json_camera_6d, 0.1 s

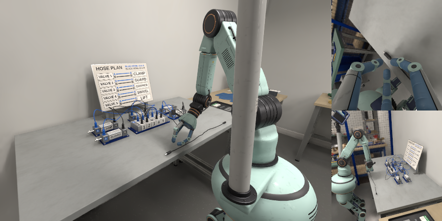R 49 146 785, -56 80 -21, 48 52 71, 21, tips 0 -18 147, 16 9 147, -16 10 147. Base. Camera 1321, 3 -93 -36
{"arm": {"position": [0.049, 0.146, 0.785], "rotation": [-0.682, -0.295, 0.669, 0.476, 0.515, 0.713], "gripper": 0.021, "thumb": [0.000, -0.018, 0.147], "index": [0.016, 0.009, 0.147], "middle": [-0.016, 0.010, 0.147]}, "base": [0.000, 0.000, 0.000]}

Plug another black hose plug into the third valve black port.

{"arm": {"position": [0.042, 0.160, 0.783], "rotation": [-0.682, -0.295, 0.669, 0.477, 0.514, 0.713], "gripper": 0.021, "thumb": [0.000, -0.018, 0.146], "index": [0.016, 0.009, 0.147], "middle": [-0.016, 0.010, 0.147]}, "base": [0.000, 0.000, 0.000]}
